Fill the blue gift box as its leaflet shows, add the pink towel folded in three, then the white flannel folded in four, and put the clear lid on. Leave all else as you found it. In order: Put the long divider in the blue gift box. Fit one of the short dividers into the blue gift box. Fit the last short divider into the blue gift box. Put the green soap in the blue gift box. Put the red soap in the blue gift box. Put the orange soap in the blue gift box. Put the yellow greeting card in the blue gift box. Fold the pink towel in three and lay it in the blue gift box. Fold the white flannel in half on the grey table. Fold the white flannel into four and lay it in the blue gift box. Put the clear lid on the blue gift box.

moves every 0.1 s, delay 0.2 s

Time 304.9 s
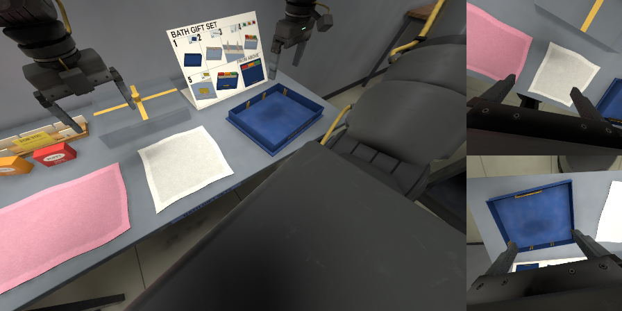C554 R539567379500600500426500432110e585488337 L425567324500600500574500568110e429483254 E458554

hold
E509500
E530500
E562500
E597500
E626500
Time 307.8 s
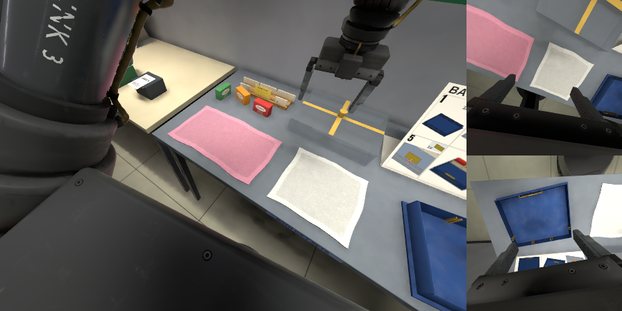C554 R651565252500600500409500542110e630489193 L556565336500600500591500458110e493484305 E525554

R500479500e501478500 L500479500e500478501
R500478500e500478500 L500478500e500478500
R499477500e500478500 L500477500e500477500
R499476500e500477500 L499476500e500477500
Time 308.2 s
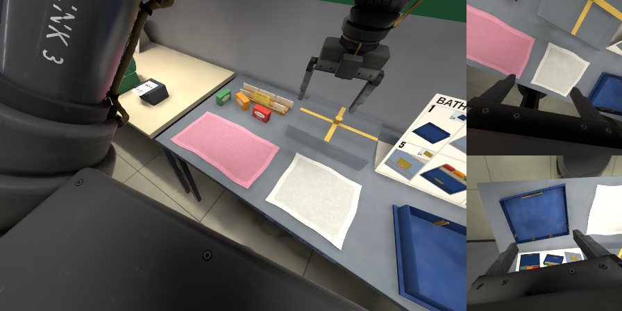C554 R651566252500600500409500542110e630489193 L556566336500600500591500458110e493484305 E525554

R499477500e500477500 L499477500e500477500
R500478500e500477500 L500478500e500478500
R500479500e500478500 L500479500e500478500
R500478500e500478500 L500478500e500478500
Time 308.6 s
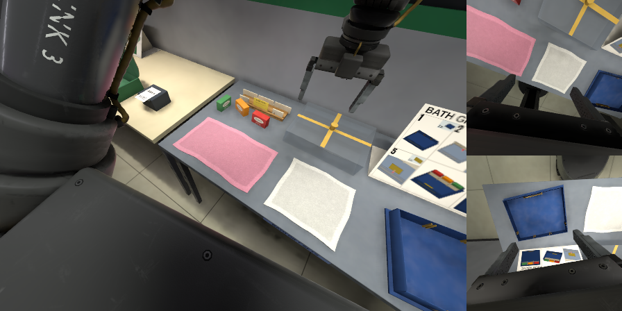C554 R651565252500600500409500542110e630489193 L556565336500600500591500458110e493484305 E525554

R500478500e500479500 L499478500e500478500
R500478500e500479500 L499478500e500478500
R500478500e500479500 L500479500e500478501
R499480500e501479500 L500480500e501479501
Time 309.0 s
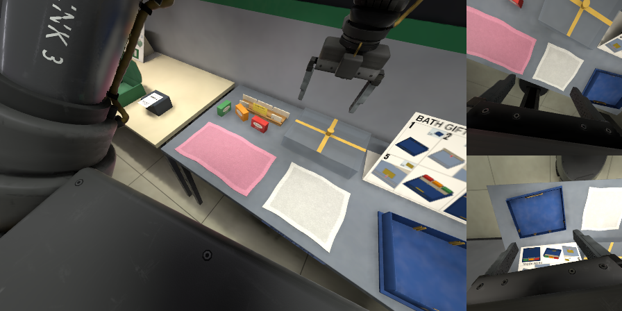C554 R651565252500600500409500542110e629488193 L556565336500600500591500458110e493483305 E525554

R499484500e503481499 L500484500e501480502
R500490500e503487499 L500490500e501486502
L500496500
hold
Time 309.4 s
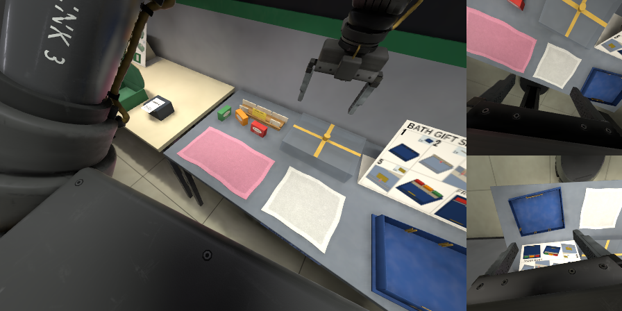C554 R651567252500600500409500542110e630489193 L557567336500600500591500458110e493484305 E525554

R500499500
hold
hold
hold
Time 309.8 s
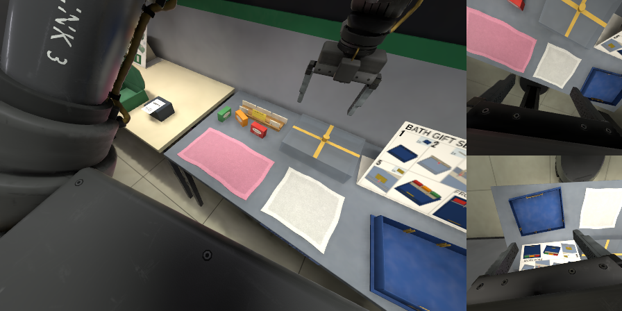C554 R651567252500600500409500542110e630488193 L557567336500600500591500458110e493483305 E525554

hold
R501501498
R503503494501501500500
R505505489502501501500
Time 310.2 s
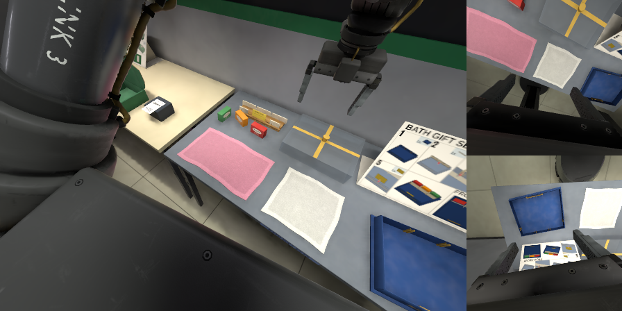C554 R651567252500600500409500542110e630488193 L557567336500600500591500458110e494483305 E525554

R507507485502501501500
R509510482502501501500e503510481
R509514479503501502500e503513477
R508518477504501502500e504517473
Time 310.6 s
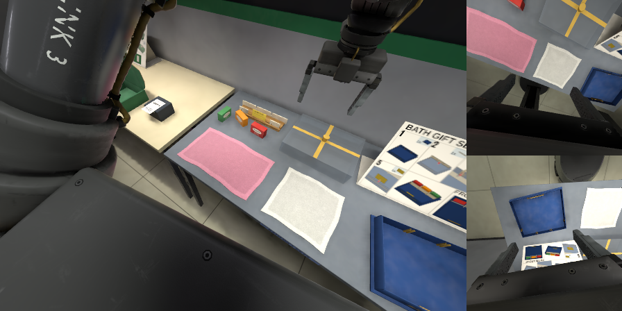C554 R653570247499600502410498543110e632491188 L557567336500600500591500458110e494483305 E525554

R507523476504500503500e506523471 L499500500
R505529476504499503500
R502534478504498504500
R498538482504497505500
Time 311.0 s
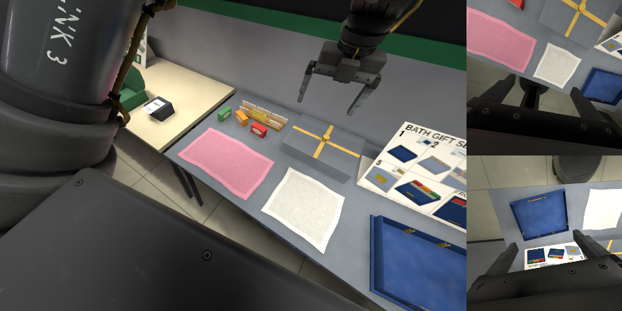C554 R657578238495600508410492543110e634498178 L556568336500600500591500458110e494483305 E525554

R494542486505495506500
R489546492505493506500e511545482
R485548499505491506500e513549487
R480549507505488506500e515551495
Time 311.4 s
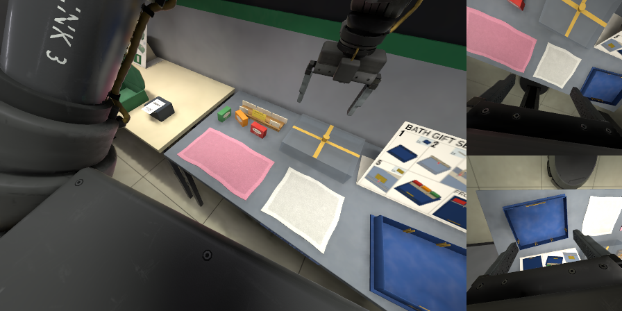C554 R656594231487598514409483537110e637513167 L556567336500600500591500458110e493483305 E525554

R475548514505486506500e515549501
R471546520505483505500e516550509
R468542525505481504500e516548516
R466538530506479503500e515542525
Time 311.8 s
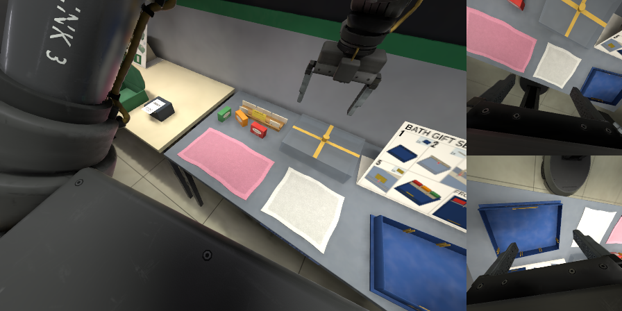C554 R647614235476595518406473520110e643533165 L556567336500600500591500458110e493483306 E525554

R465533531505478501500
R466527533505476499500
R466523533505475498500e513524541 Le500500500
R469518532504474497500e512515544
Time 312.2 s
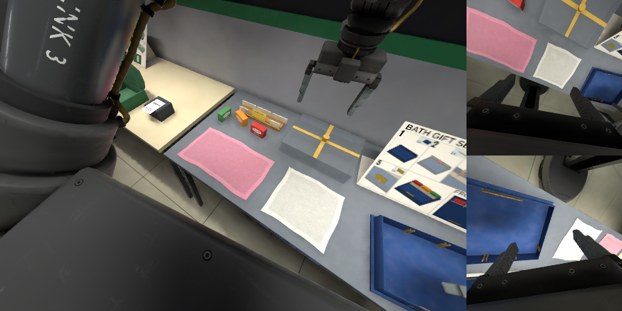C554 R634628246468593517405469489110e649550174 L556567336500600500591500458110e493483305 E525554

R473513531504473495500e511507548
R476510527503473493500e509501548
R482506522503476492500e506495542
R487503520503477491500e504493541
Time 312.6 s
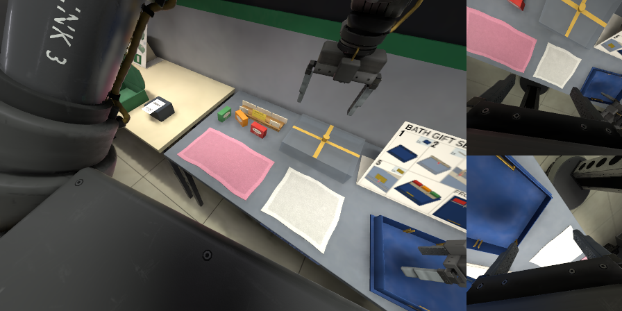C554 R622636259468594510414476454110e654557191 L556567336500600500591500458110e493483305 E525554

R492501517502478490500e503488541
R496499513501480490500e501483536
R500497511501481490500e499481533 Le500500499
R503495510500483490500e498482529
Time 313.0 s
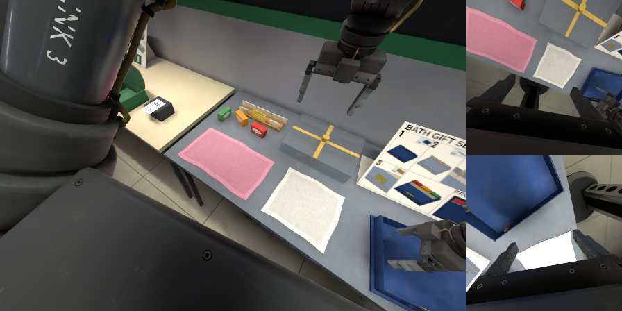C554 R617637266478597504431488429110e655555208 L556567336500600500591500458110e493483306 E525554

R505495508500485490500e497481526
R506494506500488491500e497483520
R507495504500490492500e496484517
R506495503499492494500e497487513
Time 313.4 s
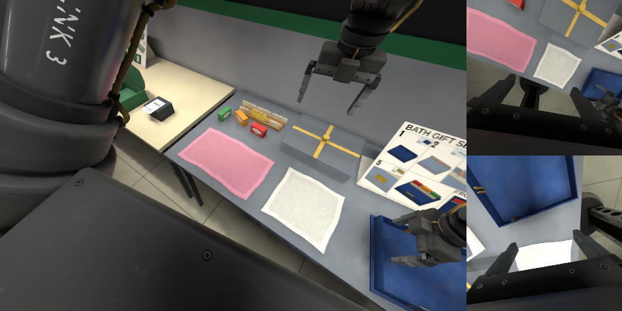C554 R619635270491600501448496414110e655547220 L556568336500600500591500458110e493483305 E525554

R505495503500494495500e497489510
R503497502500496497500e498494506
hold
hold
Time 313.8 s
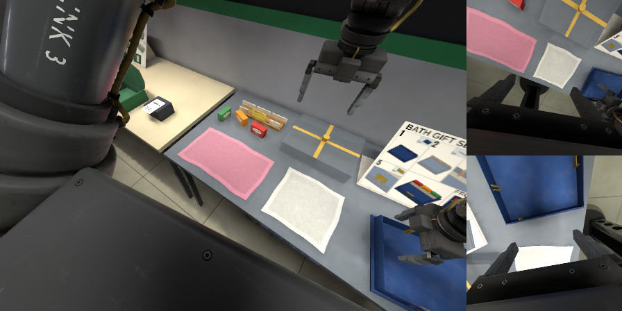C554 R621633271499600500457500409110e653541225 L556567336500600500591500458110e493483305 E525554

hold
B500500498
B500500491
B500500480
R501500499 L501500499 B500500469
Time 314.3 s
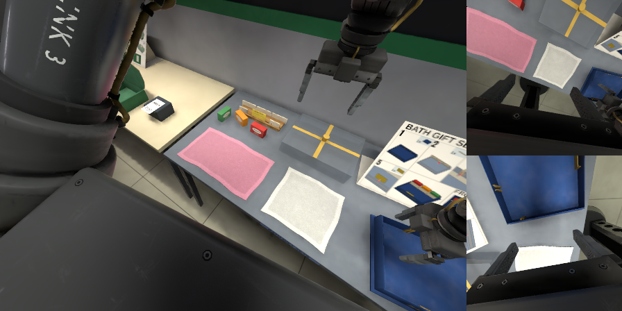C554 R621633272500600500458500409110e653540226 L556567336500600500591500458110e493483305 E525554

B500500459
R501500498 B500500450
R500500498 B500500441
L500499499 B500500434
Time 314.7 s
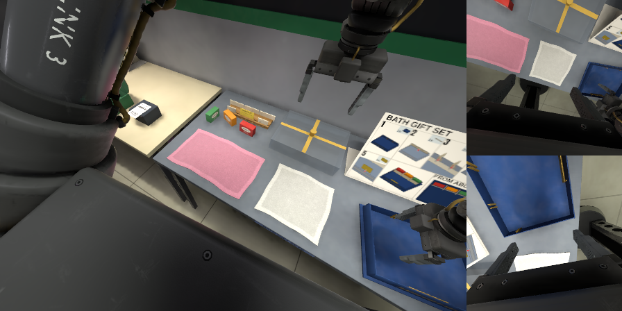C554 R622633271500600500458500409110e653540228 L557567336500600500591500458110e492483305 E525554

R500500499 B500500428
B500500424
L501500499 B500500419
R500500499 B500500416
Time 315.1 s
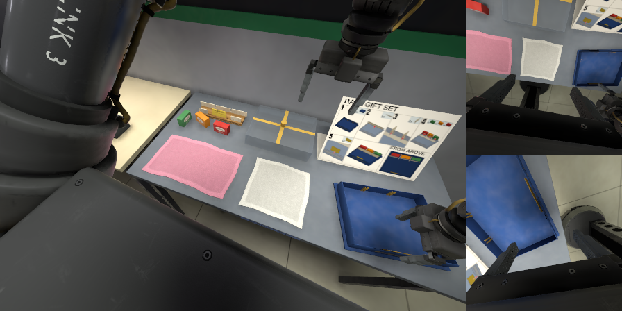C554 R622633271500600500458500409110e653541230 L557567336500600500591500458110e491483305 E525554

B500500415
B500500416
B500500417
B500500420
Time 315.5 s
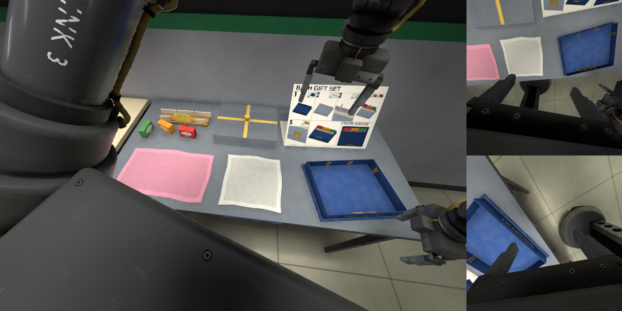C554 R621633271500600500458500409110e653541230 L557567336500600500591500458110e491483305 E525554

B500500425
B500500430
B500500437
B500500445
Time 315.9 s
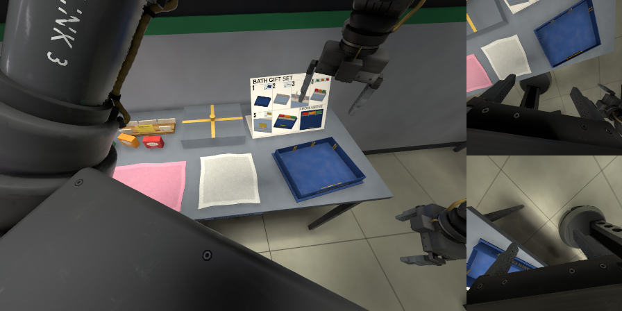C554 R621633271500600500458500409110e653541229 L557567336500600500591500458110e492483305 E525554

R499499501 L498500501 B500500453
R499499501 B500500464
L498500501 B500500474
L498500501 B500500484
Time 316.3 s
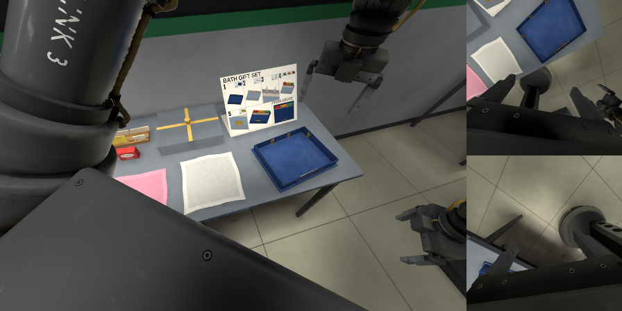C554 R621633271500600500458500409110e653541228 L557567336500600500591500458110e493483305 E525554

R499500502 L497500501 B502500494
L498500501 B510500499
B523500501
B538500500
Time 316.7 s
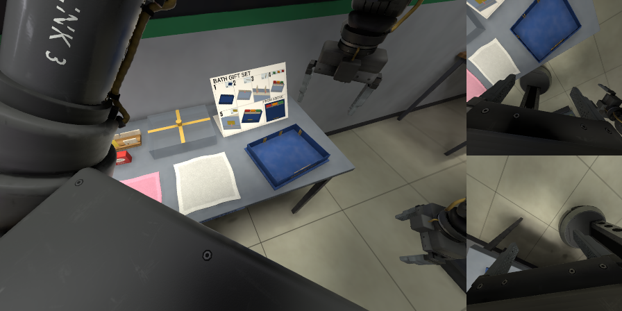C554 R621633272500600500458500409110e653541226 L556567336500600500591500458110e493483305 E525554

R502502504 B550500501
B559500500
B562500500
B563500500
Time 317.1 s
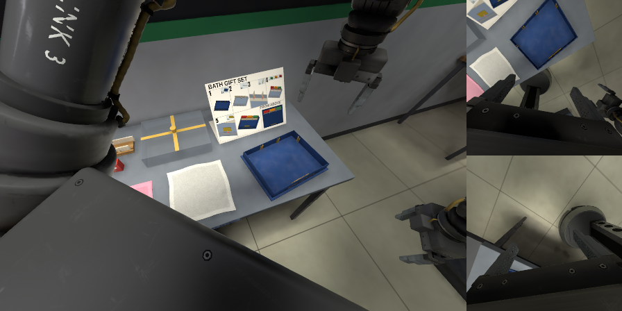C554 R622633272500600500458500409110e652541223 L557567336500600500591500458110e492483303 E525554

B559500500
B553500500
B541500500
B528500500
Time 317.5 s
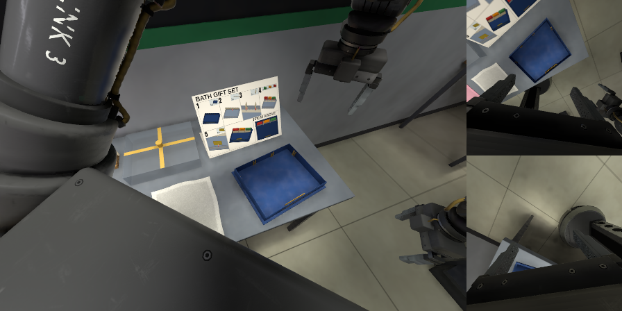C554 R621633271500600500458500409110e652541223 L556567336500600500591500458110e492483302 E525554

B513500501
B503500509
B499500526
R497498499 L497498498 B499500545
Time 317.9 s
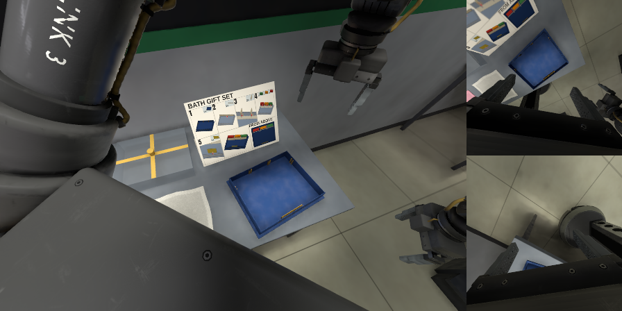C555 R621633271499600500458499409110e652540224 L556568336500600499591500458110e493483304 E525554

L497501504 B499500558
R499501506 L498502507 B500500562
B501500557
B500500543
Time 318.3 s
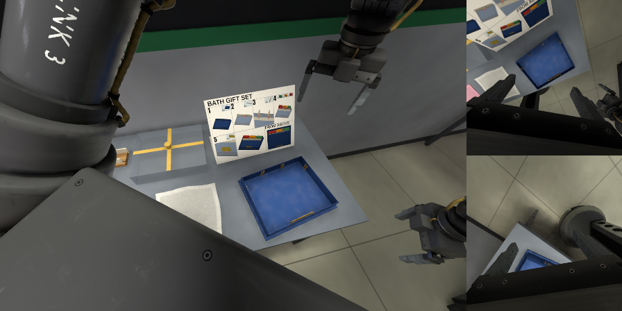C554 R621633272500600500458500409110e653541222 L556567336500600500591500458110e495483305 E525554

B500500523
R501499496 L502499495
R502500497
hold
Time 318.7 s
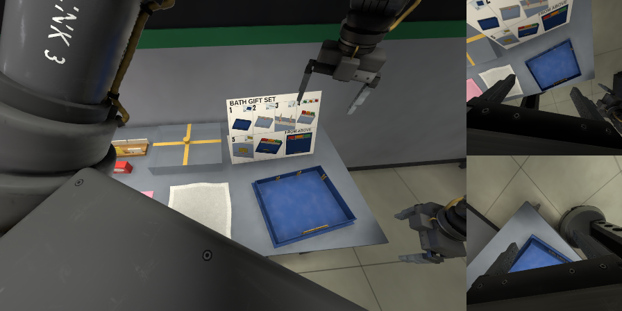C554 R622633272500600500458500409110e654541226 L556567336500600500591500458110e494483305 E525554

hold
hold
hold
hold
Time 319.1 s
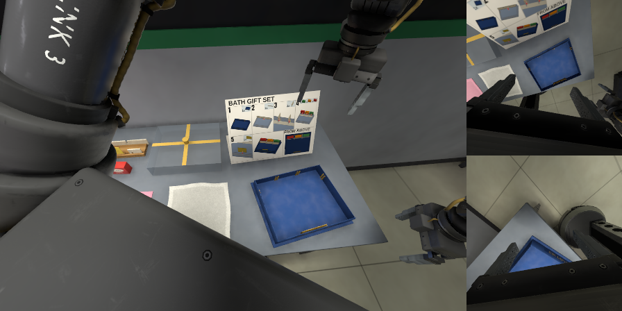C554 R621633271500600500458500409110e653541226 L556567336500600500591500458110e493483305 E525554

hold
L501500500
hold
L497501501500499500460
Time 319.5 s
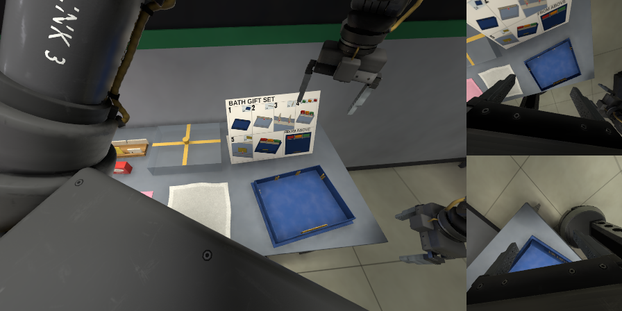C554 R621633272500600500458500409110e653541226 L556567336500600500591500458110e493483305 E525554

L489503502500493500460
L480507504500486500460
L468511508500477500460
L458515510500470500460
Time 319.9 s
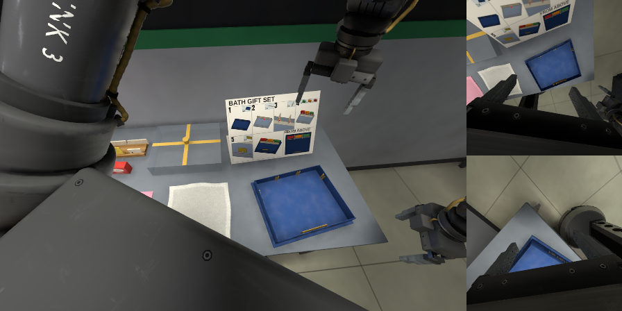C554 R621633272500600500458500409110e653541226 L554568337500600500593500464098e492482306 E525554

L452517512500466500460e460499531
L449518512500464500464e455507540
L449518512500463500500e452513542
L449518513500463500500e452517540
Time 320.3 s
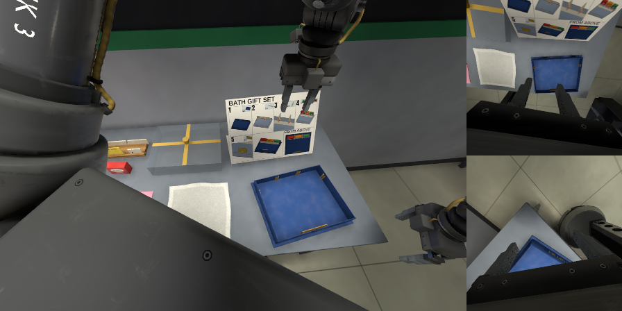C554 R621633272500600500458500409110e653541226 L537574340500600500600500505040e480481315 E525554

L449518513500464500500e453516532
L449518512500464500500
L449518511500463501500
L449518511500463501500e453520522
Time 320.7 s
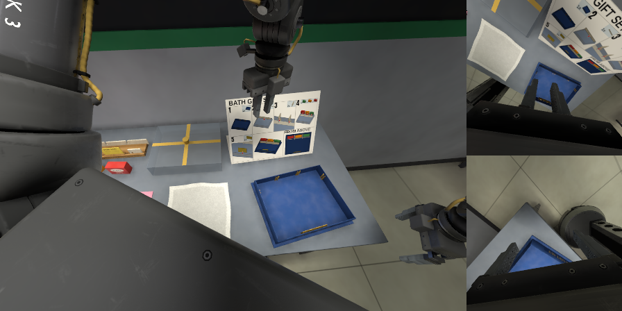C554 R621633271500600500458500409110e653540226 L517581345501600500585499553026e460487330 E525554

L450518512500463500500
L450519513500463500500
L449519512499463500500e451526514
L449518511499464501500e451527511
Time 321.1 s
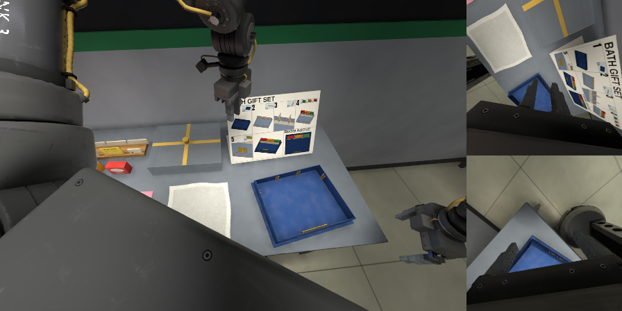C554 R621633271500600500458500409110e653540226 L497589350501600500547499588026e441494339 E525554

L449518512500464501500e452523505
L449518512501463501500
L449518512500463500500
L449519512500463500500
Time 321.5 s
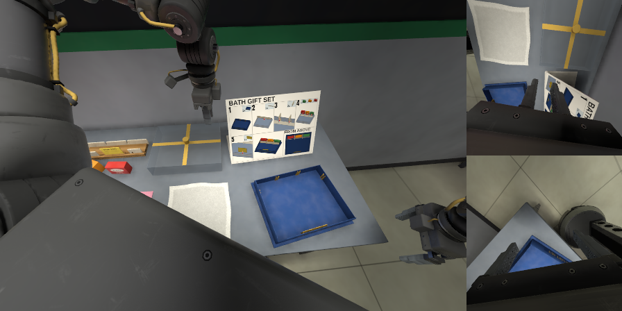C554 R621633271500600500458500409110e653541226 L476596355500600500498500600026e422504342 E525554

L449519512500463500500
L450518512500464501500e459518489
L450518512500464501500
L450518512500464501500
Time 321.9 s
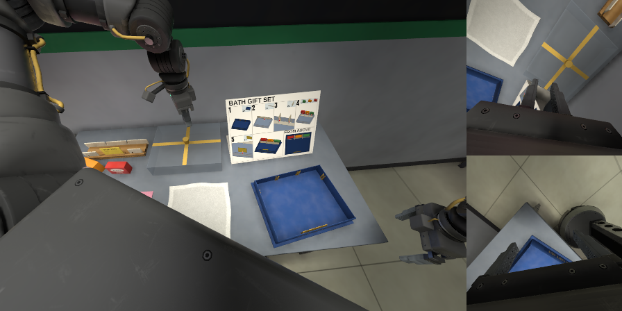C554 R621633271500600500458500409110e653541226 L456604360501600500449501586026e403513340 E525554

L450518511500463500500
L450518512501463500500
L448519512501463501500
L449519512500464501500e473520483
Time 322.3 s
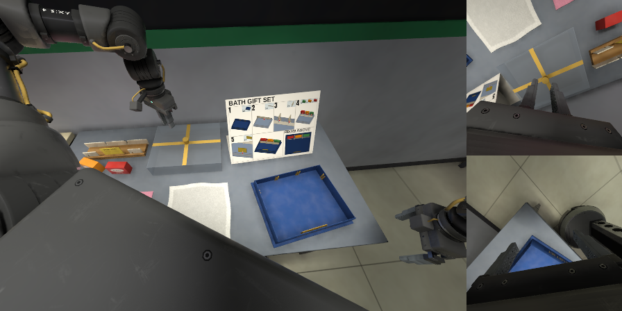C554 R621633271500600500458500409110e653541226 L435611364501600499413501550026e388522335 E525554

L450518512500464500500e476519483
L451517513500464500500e478522484
L450518512500463501500e479527485
L449519512500463501500e484522487
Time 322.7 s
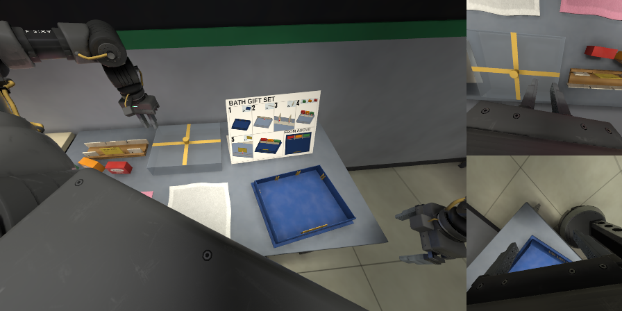C554 R621633271500600500458500409110e653541226 L415619369501600500400501501026e376531328 E525554

L448519513501463501500e487521489
L449518513501464501500
L449518512500463501500
L451518513500464500500
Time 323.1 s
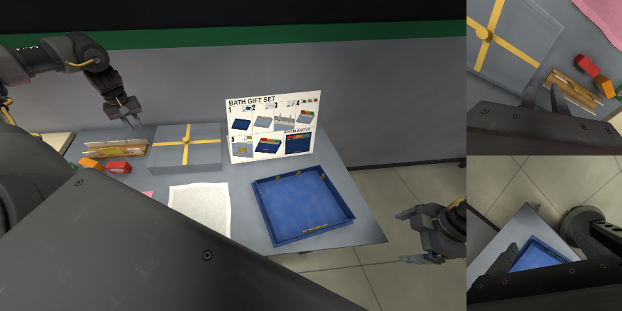C554 R621633271500600500458500409110e654541226 L395626374500600500413500451026e370540322 E525554

L450518513500463500500
L450517513501464501500e503511505
L450517513501464501500e506512509
L453517512501464501500
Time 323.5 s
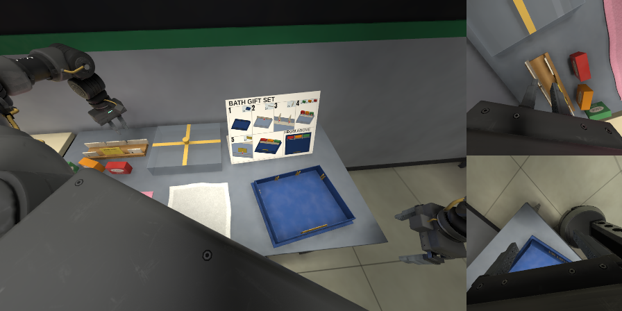C554 R621633271500600500458500409110e653541226 L374634378501600499448500414026e368545322 E525554

L463514512501464501500
L471514510500466500500
L475523509500478500500
L475532507500490500500
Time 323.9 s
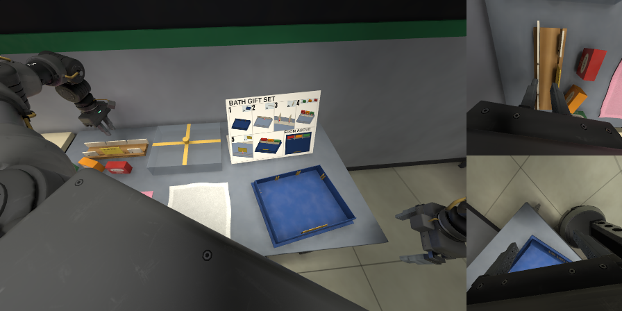C554 R621632271500600500458500409110e654540226 L357640383500600500496500400026e372549326 E525554

L484530505
L493522503
L499512501
L500505500501500501500
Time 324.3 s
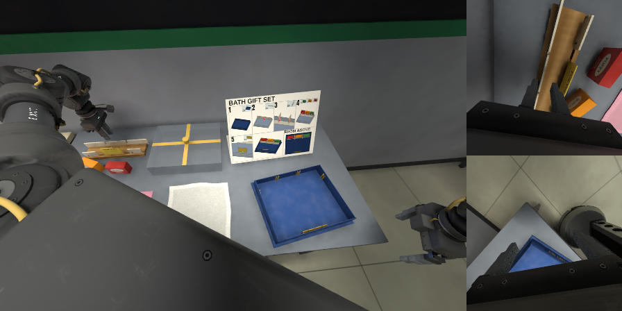C554 R621633271500600500458500409110e653540225 L348651385501600499511499401026e381559334 E525554

hold
hold
hold
hold
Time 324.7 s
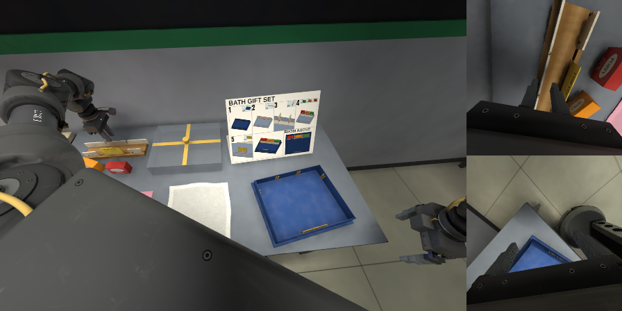C554 R621633272500600500458500409110e653540226 L348653385500600500511500401026e381561335 E525554

hold
L501501500
L502505501500501500500
L504511502
L503519502
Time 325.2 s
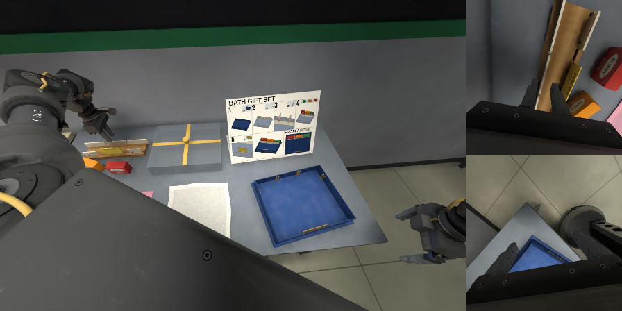C554 R621633271500600500458500409110e653540226 L348653385500600500511500401026e382561335 E525554

L502524502
L501522500
L500516499
L500508499
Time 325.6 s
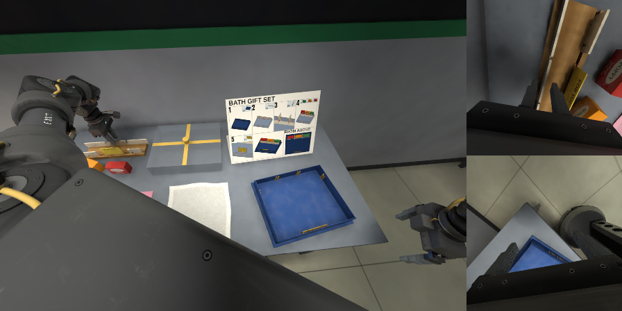C554 R621633271500600500458500409110e653540226 L349660386500600500510500401026e385566336 E525554

hold
L500500500
hold
hold
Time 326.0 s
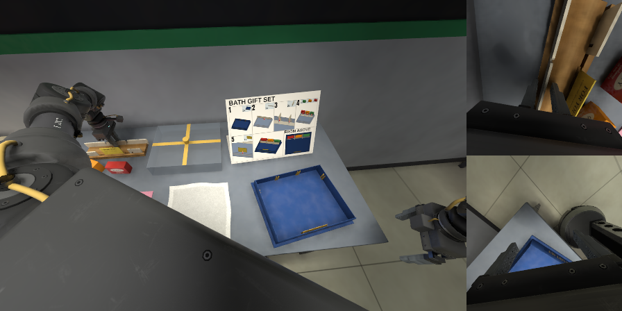C554 R621633271500600500458500409110e653540226 L350664386500600500510500401026e386570337 E525554

L500500500500501500474
hold
hold
hold
hold
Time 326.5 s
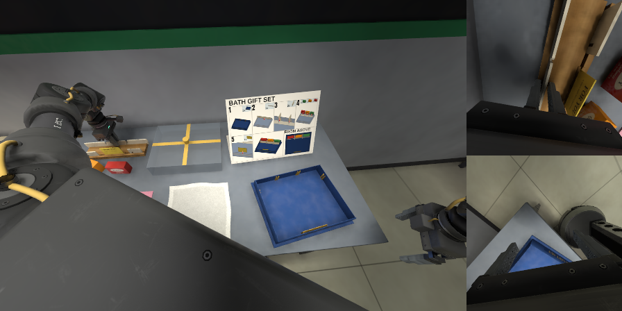C554 R621633271500600500458500409110e653540226 L349665386500600500509500400008e386570337 E525554

hold
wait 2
L500491500
L500482500
L500470500
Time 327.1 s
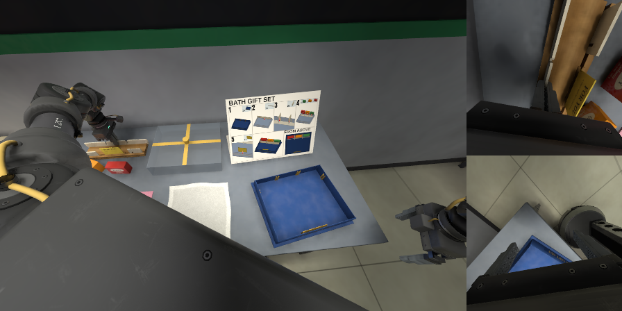C554 R621633271500600500458500409110e653540226 L350664386500600500509500400003e386570337 E525554

L501463500
L501458499
L503459499
L511463498
